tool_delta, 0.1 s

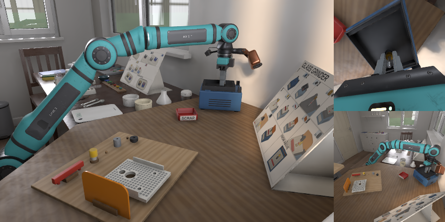R 263 293 1131, 0 100 -1, 39 1 92, 19. Base. Camera 414, 0 36 93, 100 0 0

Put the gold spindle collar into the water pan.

R500500501500500500515 B500500500
